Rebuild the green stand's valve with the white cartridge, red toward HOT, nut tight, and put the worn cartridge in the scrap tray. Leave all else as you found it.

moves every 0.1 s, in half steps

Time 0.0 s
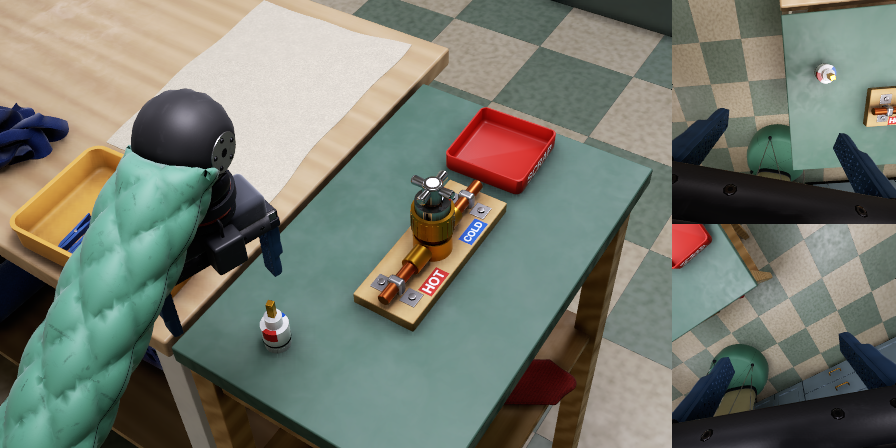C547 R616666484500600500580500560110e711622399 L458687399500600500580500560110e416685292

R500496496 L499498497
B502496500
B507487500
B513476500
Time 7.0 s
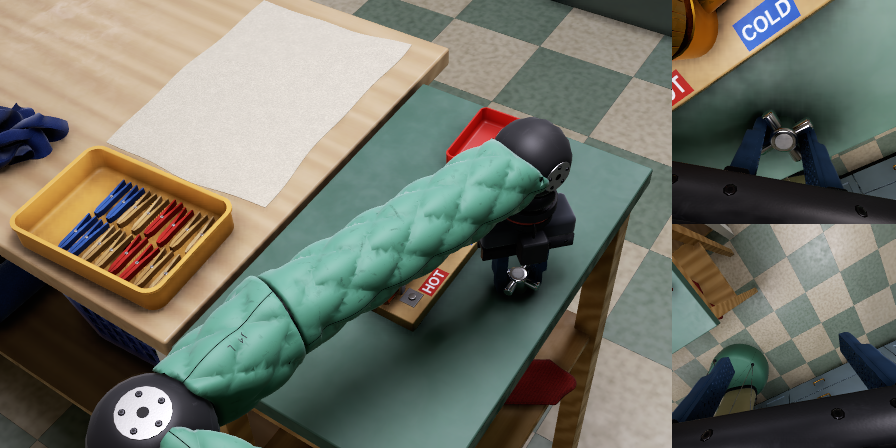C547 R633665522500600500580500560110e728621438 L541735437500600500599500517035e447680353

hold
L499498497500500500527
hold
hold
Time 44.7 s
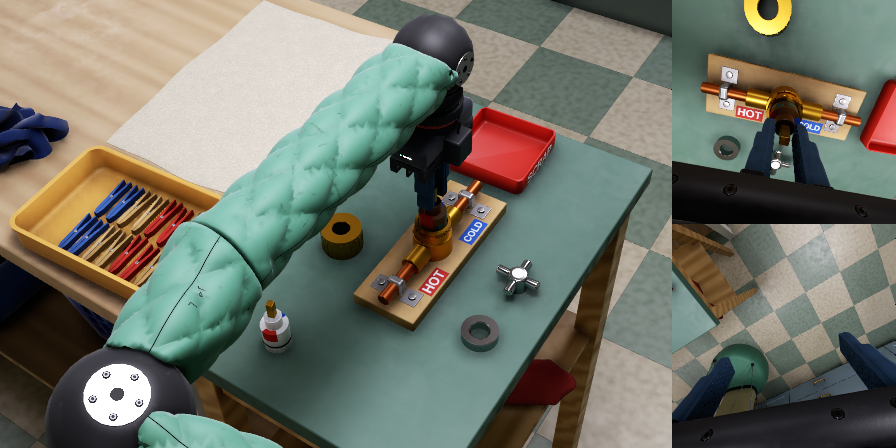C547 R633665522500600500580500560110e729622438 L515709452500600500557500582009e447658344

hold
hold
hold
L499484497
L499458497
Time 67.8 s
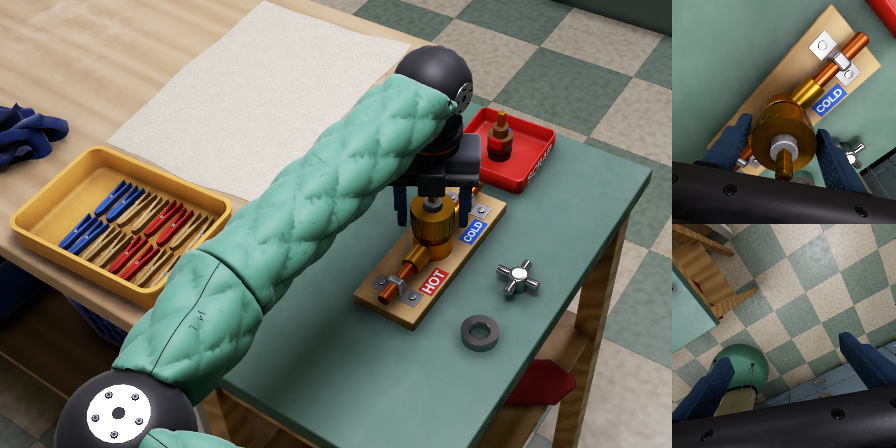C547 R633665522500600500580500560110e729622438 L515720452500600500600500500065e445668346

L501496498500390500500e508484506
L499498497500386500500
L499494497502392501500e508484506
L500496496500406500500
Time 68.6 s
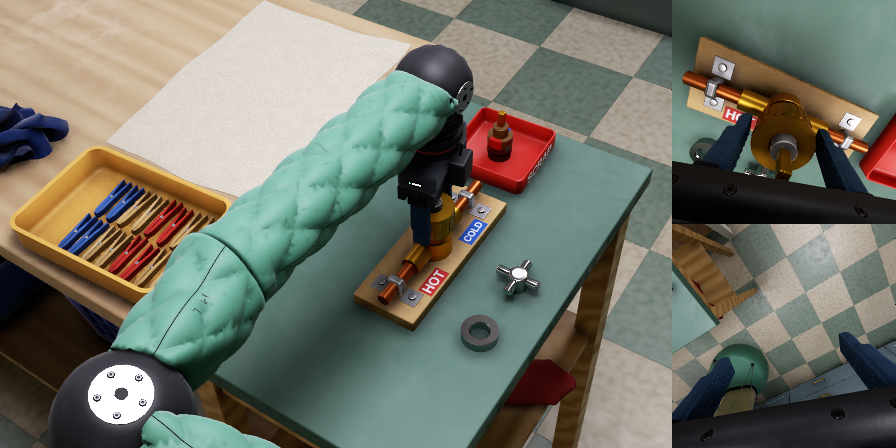C547 R633665522500600500580500560110e729622438 L515719452500600500542500591065e447661345

hold
L499498497500500500460
L499498497500500500460
L499498497500500500460
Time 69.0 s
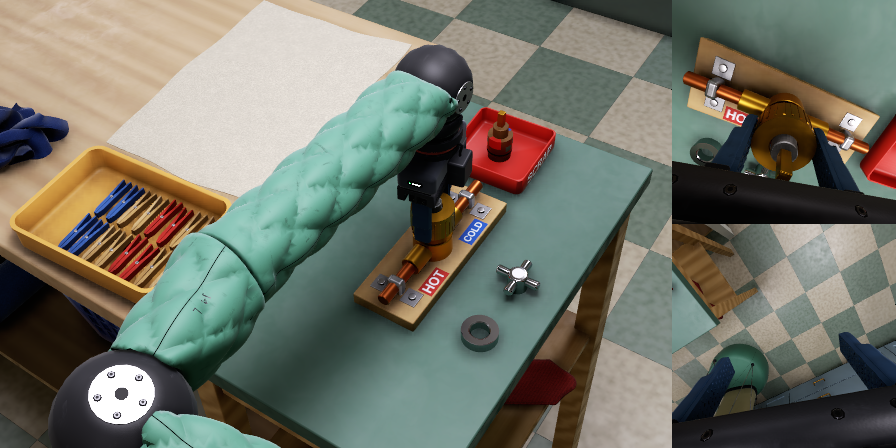C547 R633665522500600500580500560110e729622438 L515719452500600499542501591054e447661345

L501496498503500499460
L501496498502500501490
L501496498500500500490
L501496498500512500490
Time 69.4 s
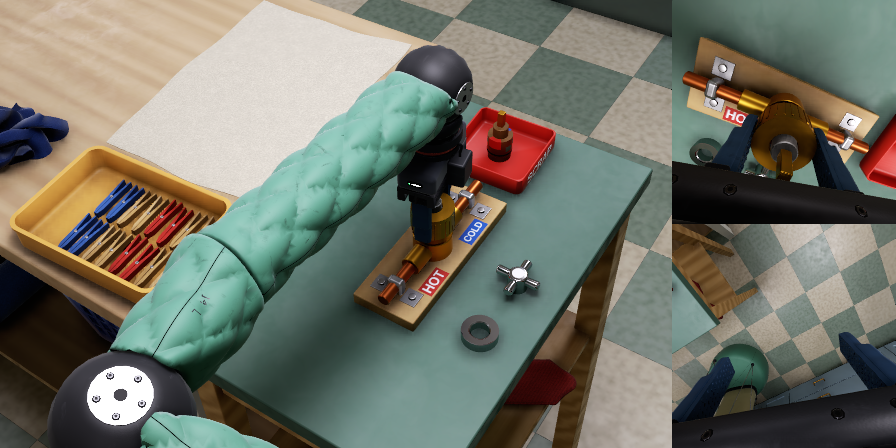C547 R633665522500600500580500560110e729622438 L515719452500600500543500590054e446661345

L501496498500542500500
L501496498500572500500
L501496498500596500500e501524512
L501496498500612500500
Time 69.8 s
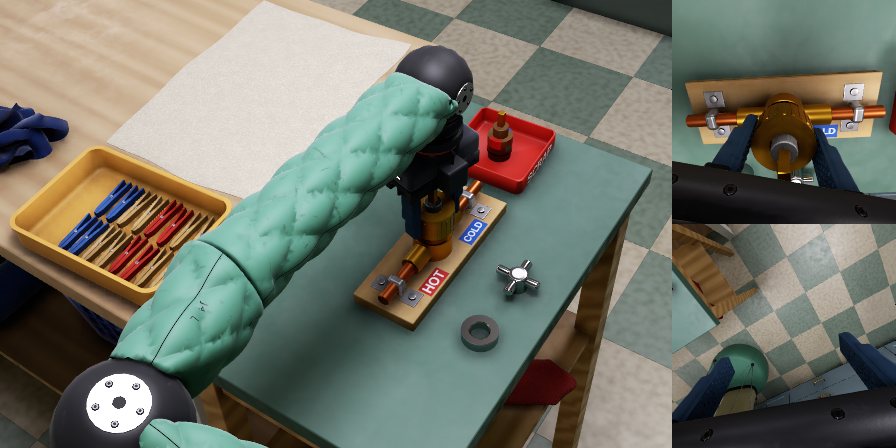C547 R633665522500600500580500560110e729622438 L515719452500600500584500555054e446664346

L501496498500614500500e501526512
L501496498500616500500
L501496498500614500500e502526513
L501496498500614500500
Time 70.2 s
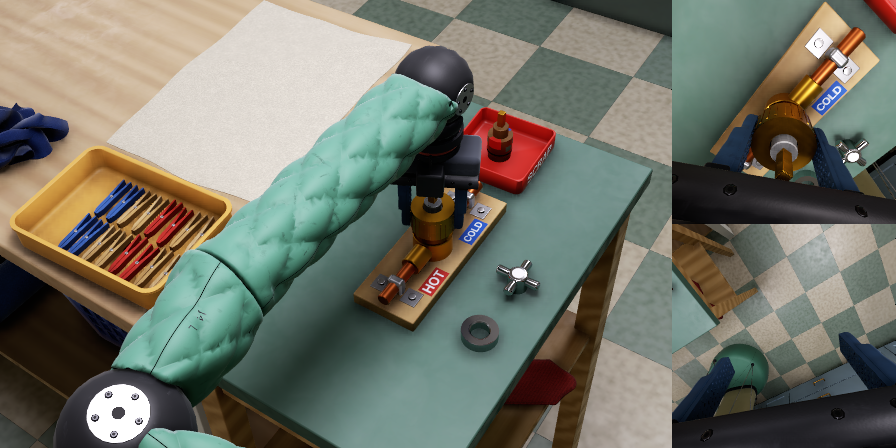C547 R633665522500600500580500560110e729622438 L515720452500600500597500474054e445668346

L501496498500614500500e502524513
L501496498500616500500
L501496498500614500500e504522514
L499496497500616500500
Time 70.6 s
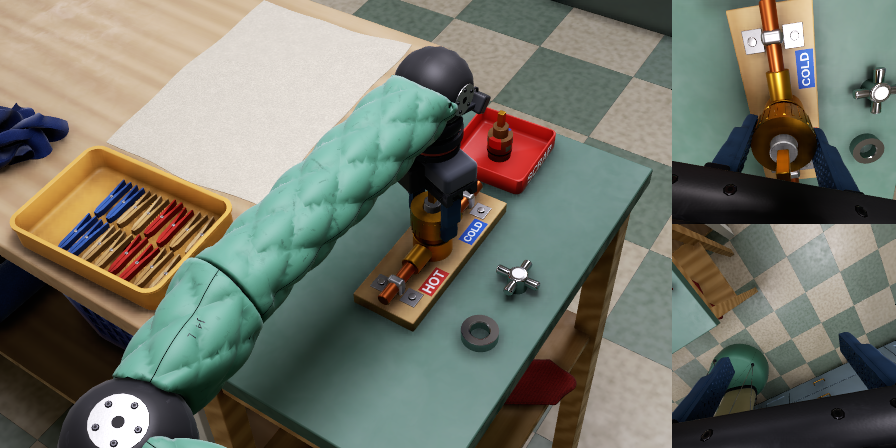C547 R633665522500600500580500560110e729622438 L515720452500600500546500411054e445672347

L501496498500614500500e503520511
L499496497500614500500
L501496498500616500500
L501496498500616500500e506522514
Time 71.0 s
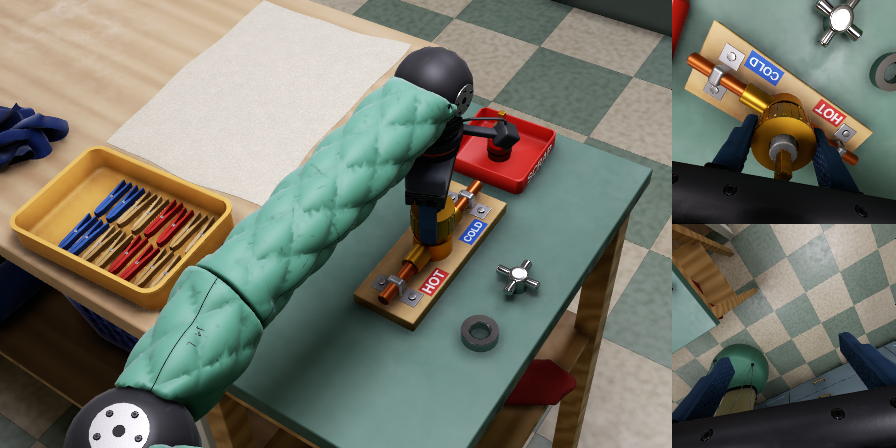C547 R633665522500600500580500560110e729622438 L515720452500600500465500406054e444676347

L501496498500614500500
L501496498500612500500e505518512
L499496497500612500500
L501496498500616500500e507512513
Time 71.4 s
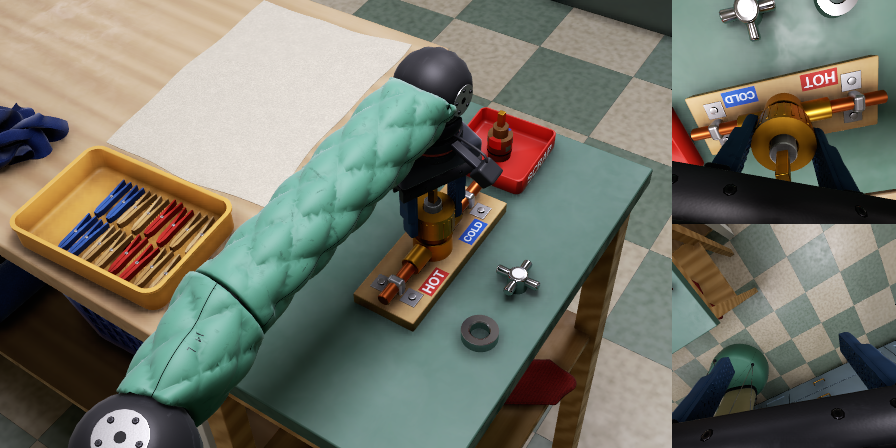C547 R633665522500600500580500560110e729622438 L515720452500600500408500461054e444679348

L501496498500616500500
L501496498500610500500
L501496498500596500500e507512513
L501496498500574500500
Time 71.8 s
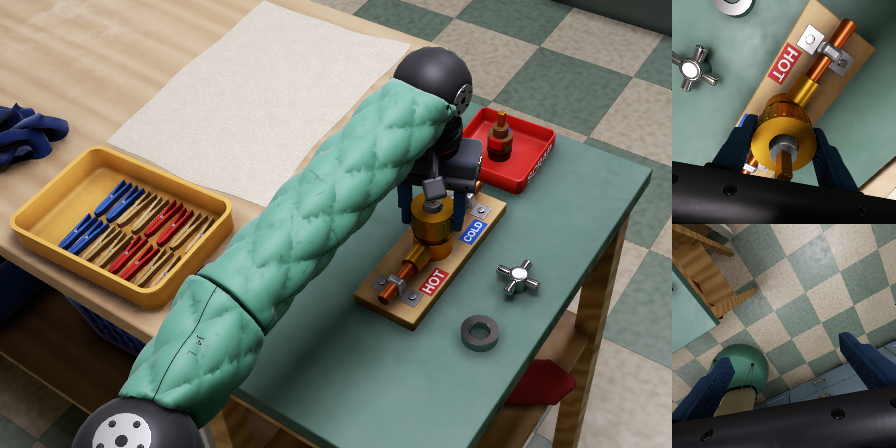C547 R633665522500600500580500560110e729622438 L515720452500600500406500534054e444681348

L501496498500540500500
hold
hold
L501496498500498500511
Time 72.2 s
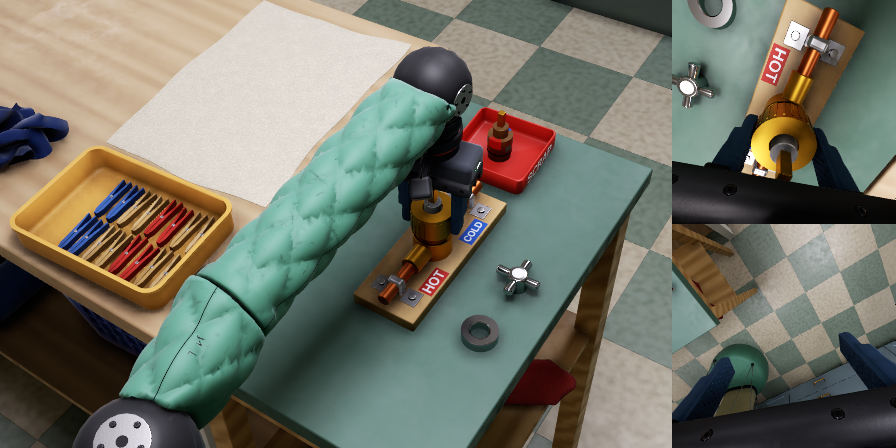C547 R633665522500600500580500560110e729622438 L515720452500600500410500544054e444682348

hold
hold
L499496497500500500500
L499498497500498500500
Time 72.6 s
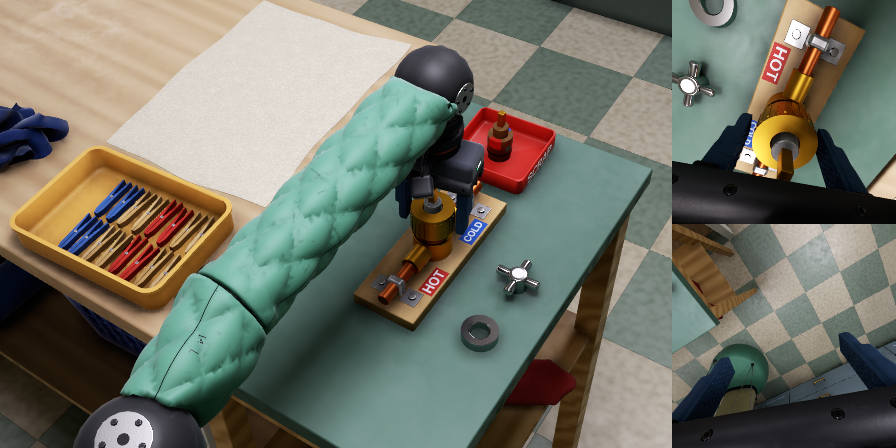C547 R633665522500600500580500560110e729622438 L515719452500600500410500543065e444681348

L499498497500474500500
L499498497500442500500
L499496497500414500500e505494507
L500496496500396500500
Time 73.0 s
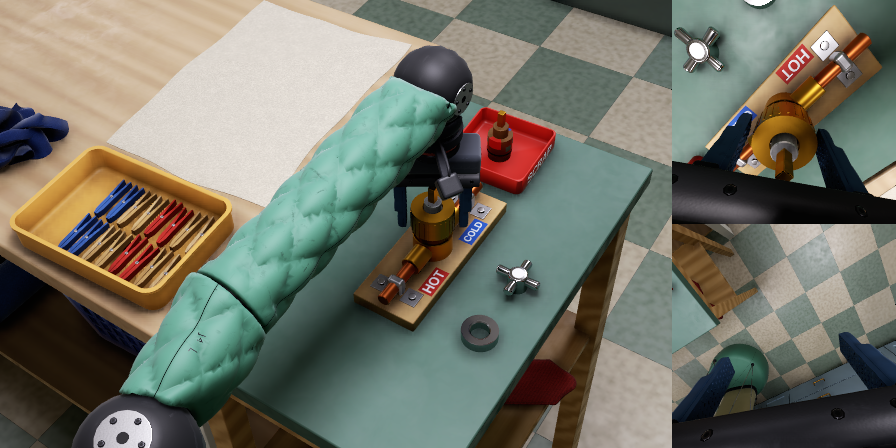C547 R633665522500600500580500560110e729622438 L515719452500600500400500498065e444681348

L500496496500388500500
L499498497500386500500e503496504
L498498499500386500500
L499496497500386500500e506484505
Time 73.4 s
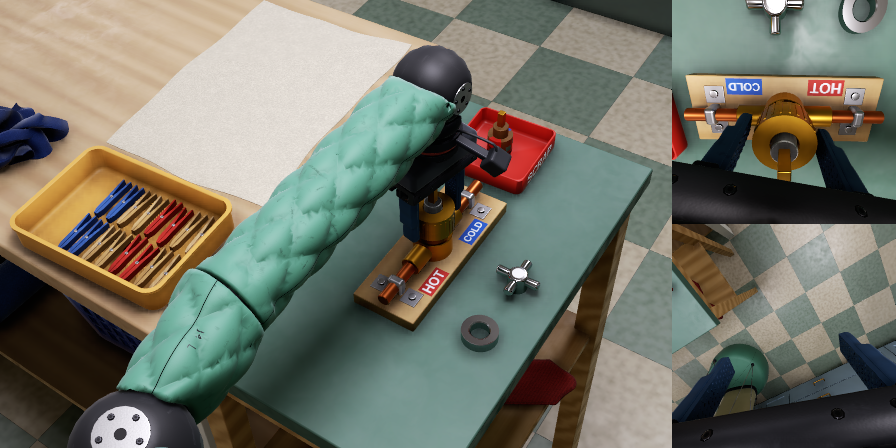C547 R633665522500600500580500560110e729621438 L515720452500600500433500426065e444678348

L500498496500386500500
L501494498502384501500
L501498498500384500500e505494507
L499498497500386500500
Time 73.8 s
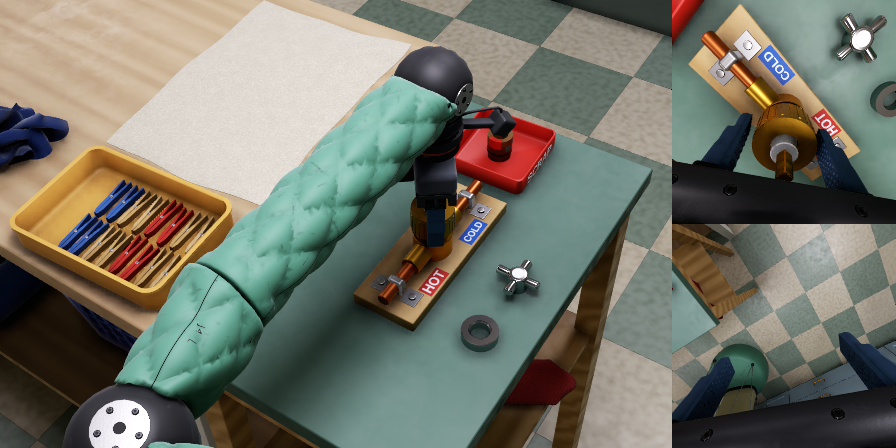C547 R633665522500600500580500560110e729622438 L515720452500600500510500400065e444675347

L499496497500388500500e507488508
L499496497500384500500
L499496497500384500500e506486505
L500498496500388500500
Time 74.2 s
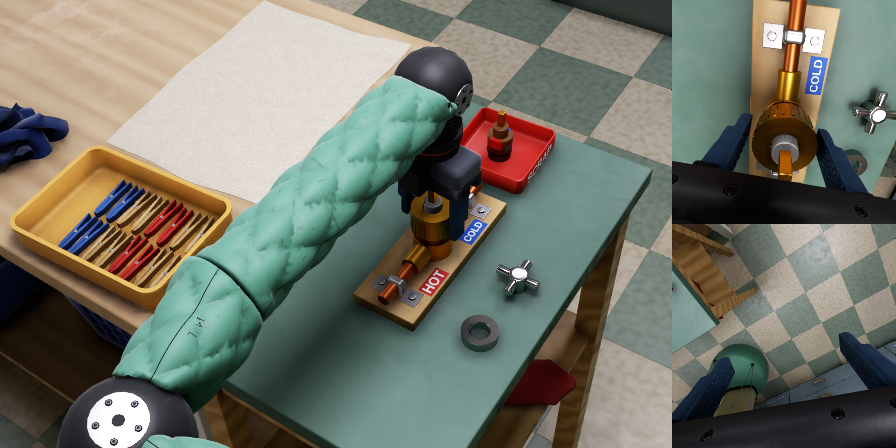C547 R633665522500600500580500560110e729622438 L515720452500600500580500440065e445672347

L502496496500388500500e509486509
L501496498500386500500
L499496497500384500500e508484506
L499498497500388500500
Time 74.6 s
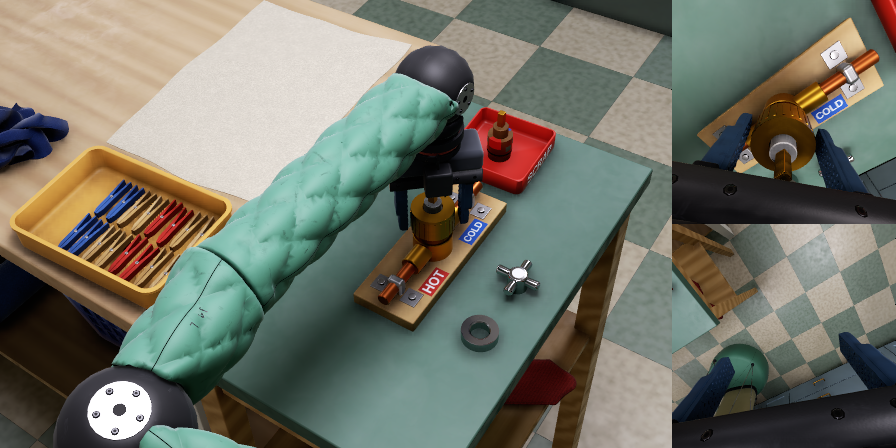C547 R633665522500600500580500560110e729622438 L515720452500600500598500519065e445667346

L499496497500386500500e508484506
L499498497500386500500
L499496497502396501500e507482504
L500498496500414500500
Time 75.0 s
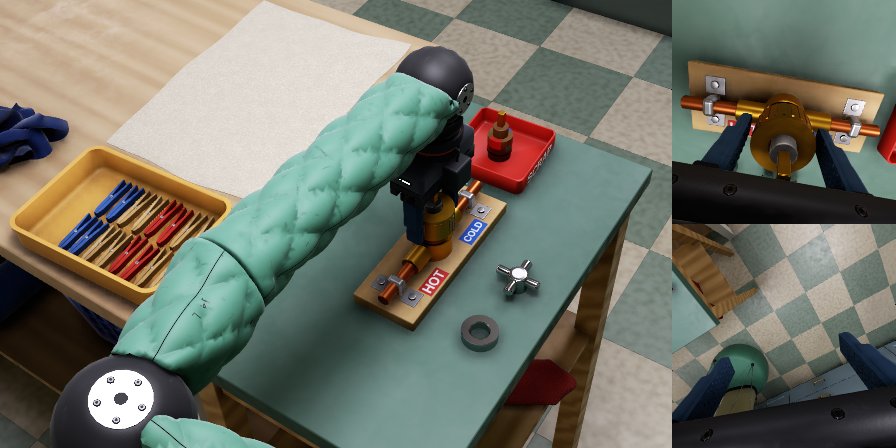C547 R633665522500600500580500560110e729622438 L515720452499600500557501582065e446663346

L500494496501446498500
L499498497501478498500
hold
hold
L501498498500500500460
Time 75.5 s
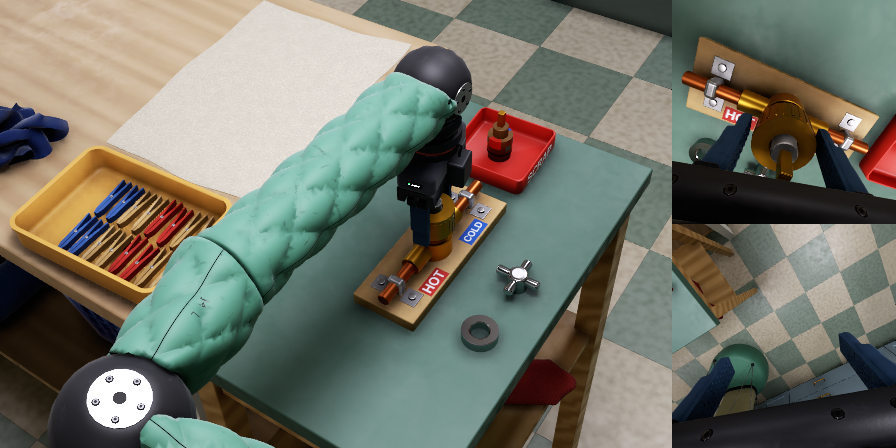C547 R633665522500600500580500560110e729622438 L515720452500600500542500591065e446662345

L501496498500500500460
L499496497500500500460
hold
hold
hold
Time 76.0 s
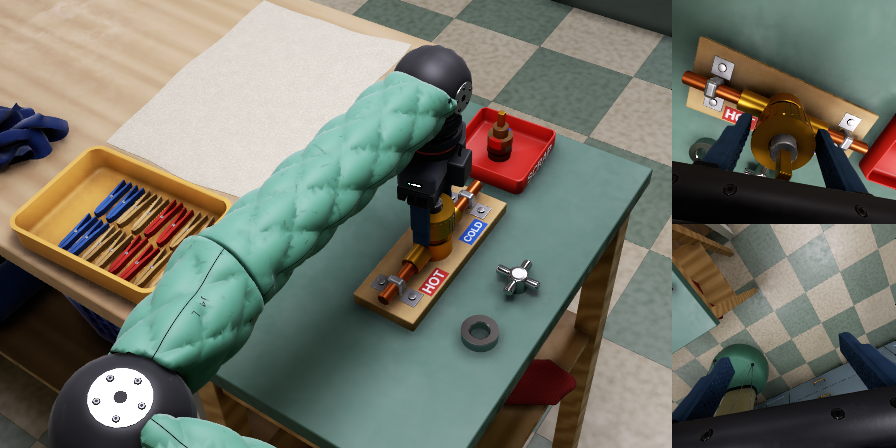C547 R633665522500600500580500560110e729622438 L515719452500600500542500591065e446662345

hold
L499498497502502501460
L501498498502504501490
L501498498500526500490
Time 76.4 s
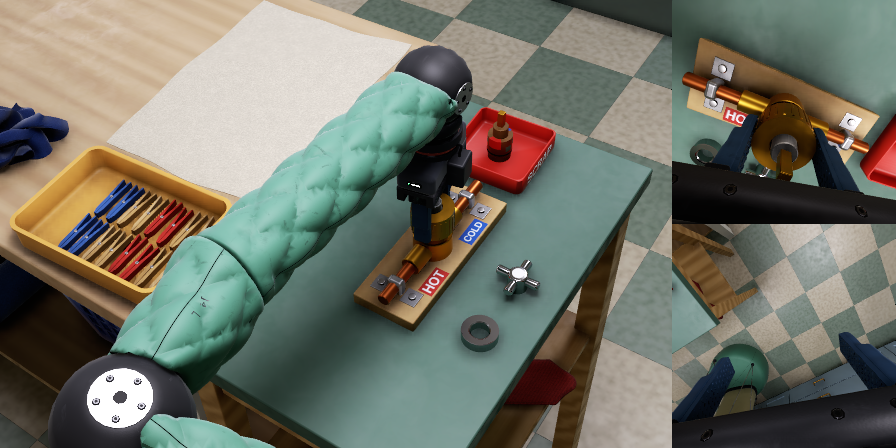C547 R633665522500600500580500560110e729622438 L515719452500600500543500590054e446662345

L501498498500556500490e502516510
L501498498500586500500
L501498498500604500500e501526512
L501498498500614500500
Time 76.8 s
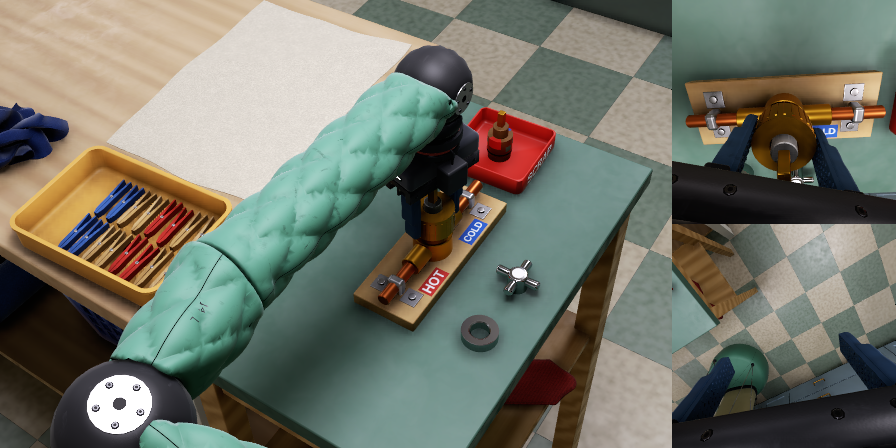C547 R633665522500600500580500560110e729622438 L515720452500600500584500554054e446665346

L501498498500614500500e501528512
L501498498500616500500
L501498498500612500500e502524513
L499498497500612500500
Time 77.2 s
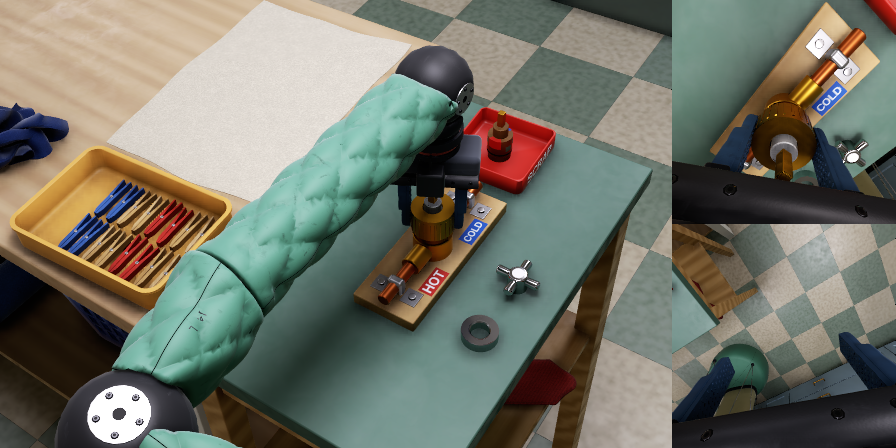C547 R633665522500600500580500560110e729622438 L515720452500600500597500475054e445669346

L499498497500616500500e502522510
L499498497500614500500
L499498497500614500500
L499498497500614500500e502526510
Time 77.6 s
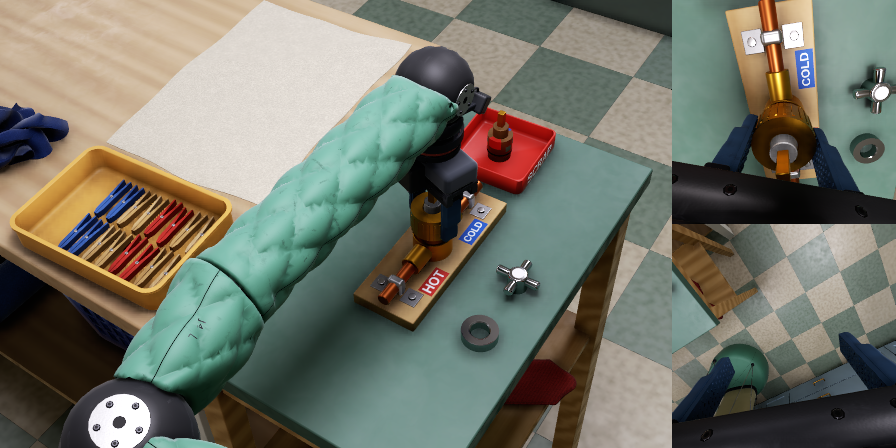C547 R633665522500600500580500560110e729622438 L515720452500600500546500411054e445673347

L499498497498614499500
L499498497498612499500e505516512
L499498497498614499500
L499498497498612499500
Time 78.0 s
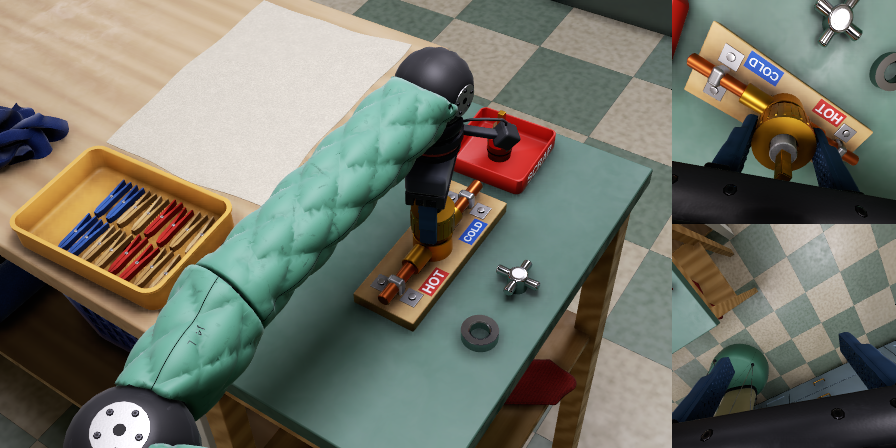C547 R633665522500600500580500560110e728622438 L515720452500600500466500406054e444676347

L499498497498614499500e503522511
L499498497500616500500
L499498497500616500500e507512513
L500498500500616500500
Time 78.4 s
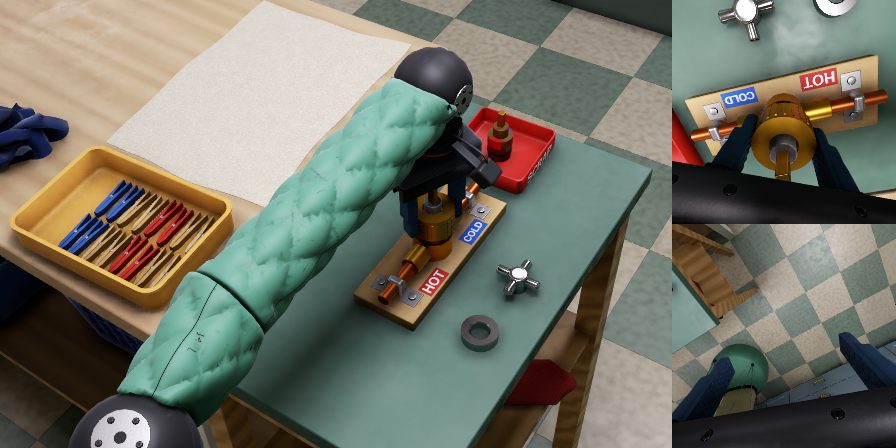C547 R633665522500600500580500560110e729622438 L515720452500600500408500462054e444679348

L500498500500612500500
L500498500500602500500e505518512
L501498498500588500500
L501498498500554500500
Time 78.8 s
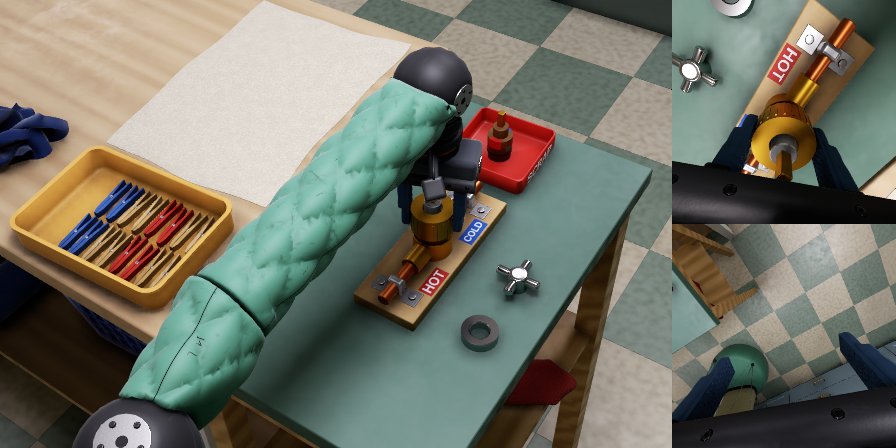C547 R633665522500600500580500560110e728621438 L515720452500600500406500534054e444682348

L501498498500522500500
hold
hold
L501498498500500500511
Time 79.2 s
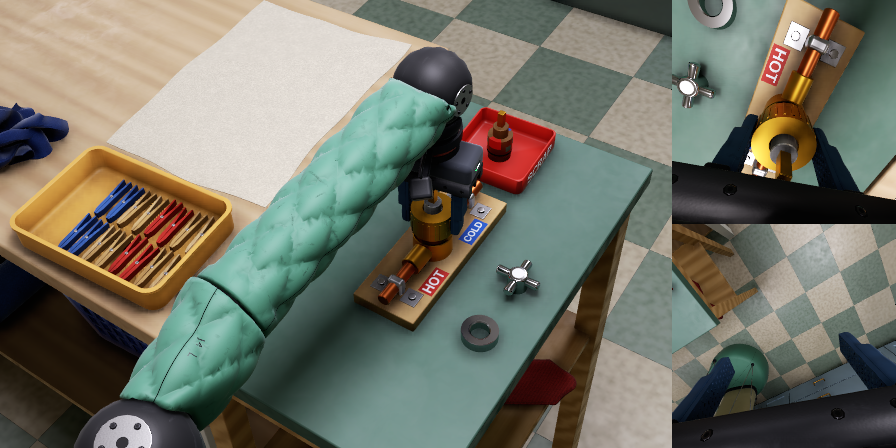C547 R633665522500600500580500560110e729622438 L515720452500600500410500543054e444682348

hold
hold
hold
L499496497500488500500
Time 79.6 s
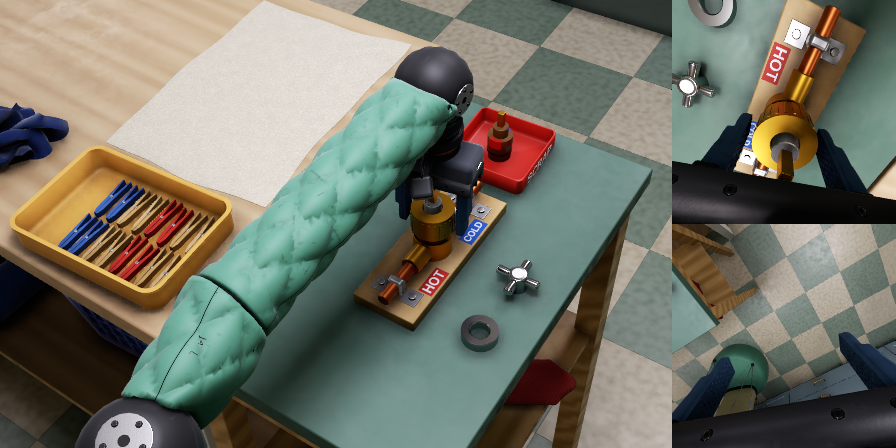C547 R633665522500600500580500560110e729622438 L515720452500600500410500543065e444682349

L499496497500458500500e505496507
L499496497500426500500
L499496497500404500500
L499498497502392501500e504490505
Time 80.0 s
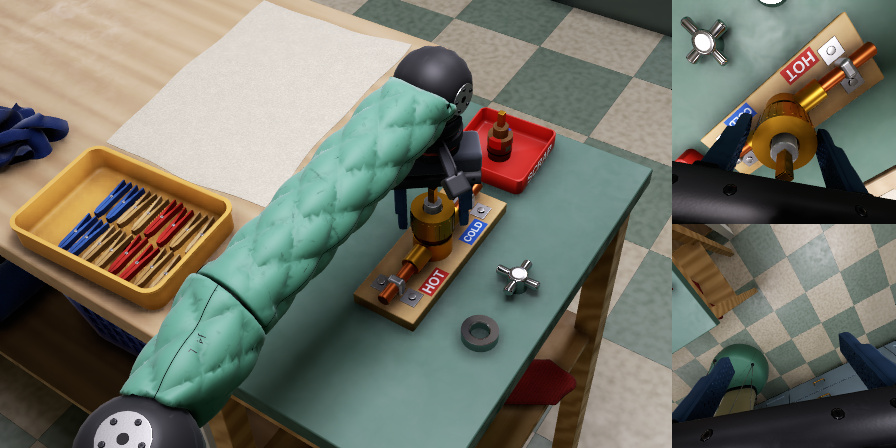C547 R633665522500600500580500560110e729622438 L515720452500600500401500488065e444681348

L499498497502386501500
L499496497500386500500
L500496496500384500500e505494507
L499496497500388500500
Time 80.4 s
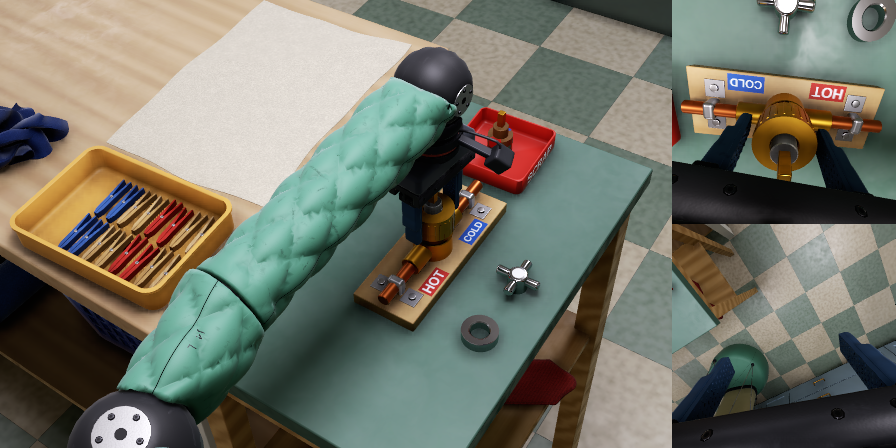C547 R633665522500600500580500560110e729622438 L515720452500600500442500419065e444678348

L501496498500386500500e507488508
L501498498500386500500
L501496498500384500500e504490505
L500498496500384500500
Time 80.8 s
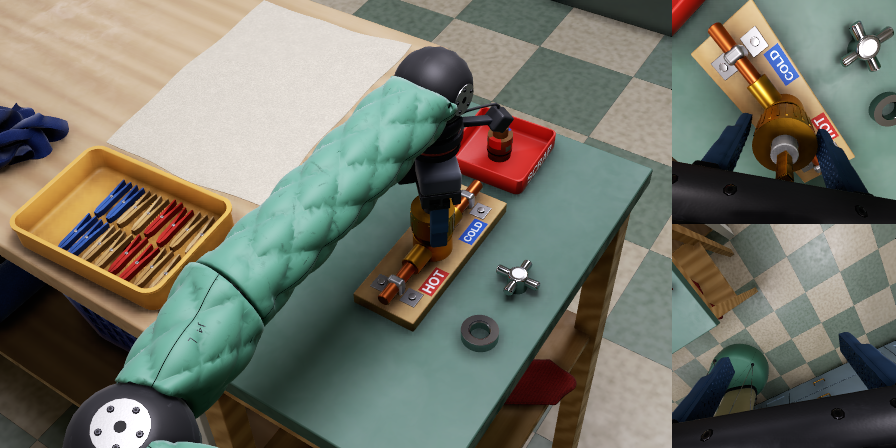C547 R633665522500600500580500560110e729622438 L515720452500600500520500402065e444675347

L499496497500388500500e506486505
L499496497500384500500
L499496497500386500500
L500498496500384500500e506486505
